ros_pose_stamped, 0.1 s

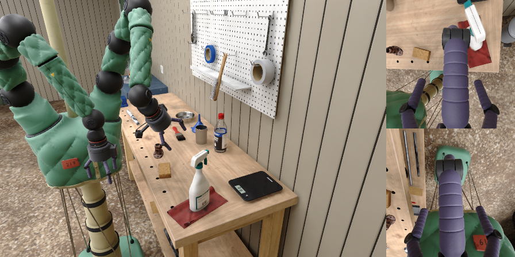R 332 81 225, 0 0 -100, 66 -75 0, 102. L 369 358 351, -21 49 -85, 92 40 1, 102. Camera 1256 78 832, -83 35 -43, 40 92 -3
right_pose: {position: {x: 0.3323, y: 0.0809, z: 0.2251}, orientation: {x: 0.935, y: 0.355, z: 0.000, w: 0.000}}
right_gripper: {position: 0.1020}
left_pose: {position: {x: 0.3686, y: 0.3579, z: 0.3514}, orientation: {x: -0.527, y: -0.803, z: -0.156, w: 0.230}}
left_gripper: {position: 0.1017}

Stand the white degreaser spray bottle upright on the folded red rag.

right_pose: {position: {x: 0.3332, y: 0.0810, z: 0.2249}, orientation: {x: 0.935, y: 0.354, z: 0.000, w: 0.000}}
left_pose: {position: {x: 0.3627, y: 0.3541, z: 0.3524}, orientation: {x: -0.529, y: -0.803, z: -0.151, w: 0.231}}
